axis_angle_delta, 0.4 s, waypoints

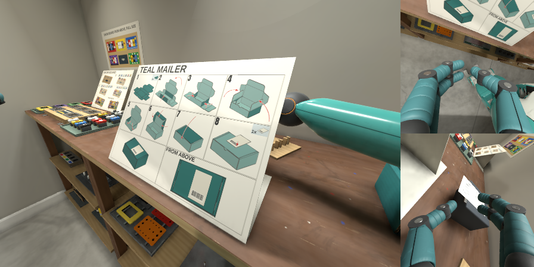R 669 -36 939, 67 67 -30, 57 -22 79, 36, tips 0 -27 145, 12 26 147, -12 26 147. L 370 251 1060, 20 -34 -92, -37 -89 24, 10, tips 0 14 145, 12 -13 147, -12 -13 147. Base. Head 0 22. Camera 201 0 1080, 93 0 -37, 0 -100 0

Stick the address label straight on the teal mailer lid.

right position: 2.1 2.8 -1.3; gripper: 3.5; thumb: 0.0 0.0 0.0; index: 0.0 0.0 0.0; middle: 0.0 0.0 0.0
left position: 0.0 0.0 0.0; gripper: 1.1; thumb: 0.0 0.0 0.0; index: 0.0 0.0 0.0; middle: 0.0 0.0 -0.1
base: 0.0 0.0 0.0
